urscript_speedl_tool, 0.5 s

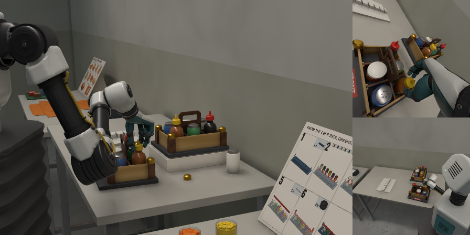R -140 455 1565, 1 100 2, 51 -2 86, 38, tips 15 19 124, 24 71 126, 6 72 125, -9 40 60, -21 38 58. Base. Camera 1431, -1 23 97, 100 2 0

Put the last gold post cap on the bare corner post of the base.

speedl(in_tool([0.001, 0.000, 0.000, 0.00, 0.00, 0.00]), a=5)
rq_move(152)
set_thumb([0.000, 0.007, 0.000])
set_index([0.000, -0.003, 0.000])
set_middle([0.002, -0.001, 0.000])
set_ring([-0.002, 0.000, 0.006])
set_little([0.000, 0.000, 0.000])
set_base([0.000, 0.000, 0.000])
